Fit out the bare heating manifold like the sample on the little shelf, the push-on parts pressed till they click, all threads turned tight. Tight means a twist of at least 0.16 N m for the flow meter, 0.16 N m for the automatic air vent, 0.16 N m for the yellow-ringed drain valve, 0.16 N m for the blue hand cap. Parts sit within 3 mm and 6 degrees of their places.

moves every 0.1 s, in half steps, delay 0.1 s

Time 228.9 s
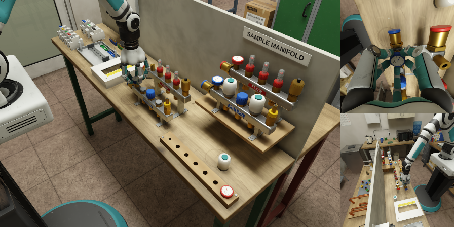C542 R460660484500600500591500458037t500474646i525491646m517521646r484522646l475493646e418518437

R500494496500502500500t500498499i502500499m501501499r499501499l498499499
R500480496500502500500t500496499i503499499m501502499r498502499l497499499
R503464492t500497500m501502499
R514458473i503499500m501502500r498502500l498499500
R529462451500502500500t500499501i503499501m501502501r499502501l498499501
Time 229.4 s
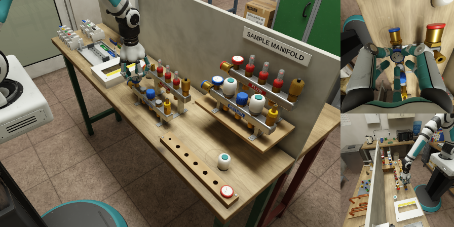C542 R460656484500600500590500457043t500470645i527491645m518523645r482523645l472492645e416516435

R544466429500504500500t500498501m501502501r499502501l498499501
R551470414500506500500t500498501i502500501r499502501l498499501
R556474406500508500500l498499501
R556478406498506499500i501500501m500501501
R556484406498506499500
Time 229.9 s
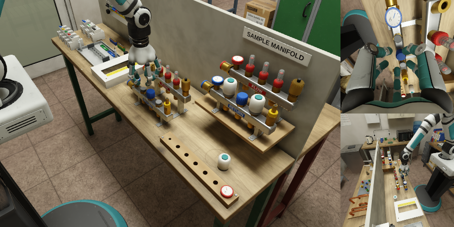C542 R473648463500600501588500452047t500468646i530490646m519525646r481526646l470490646e418510423

R556488406498506499500
R557492404500506500500
R559494405500506500500
R559498405498508499500
R556500406498508499500
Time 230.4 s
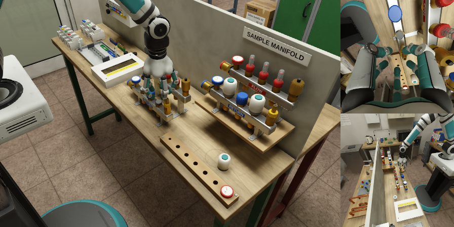C542 R489645439500600501585501447048t500468646i531490647m519526647r481526646l469490647e423509412

R556502406498506499500
R556504406500506500500
R556508406500506500500
R556512406499506497500
R556514408499506497500
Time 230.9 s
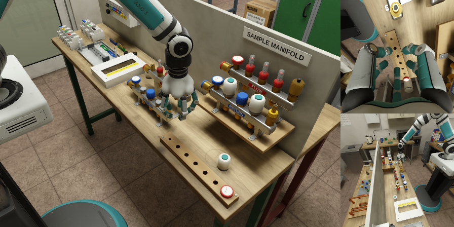C542 R504647414499600501582501442048t500468646i531490647m519526647r481526646l469490647e431513402

R556516408498508499500
R556518408498508499500
R554520407498506499500
R553524409500506500500
R552526411500506500500
